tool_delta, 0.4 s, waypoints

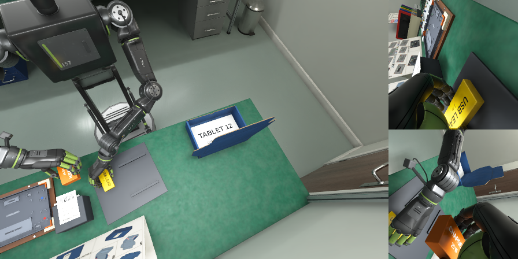R -386 691 107, 26 87 -42, 86 0 52, 47, tips 15 16 124, 21 78 125, 4 78 125, -13 76 122, -27 75 109. L -334 918 110, 23 86 -45, 89 1 46, 44, tips 16 -19 124, 20 -80 125, 4 -76 126, -12 -73 122, -27 -75 109. Base. Camera 1740, 10 92 39, 99 -10 0

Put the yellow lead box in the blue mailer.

R500500500500500500485t499513498i500492499m500497499r500497500l500500500 L495502493499500500484t500490498i501505500m501512498r500501500l500501500 B500500500
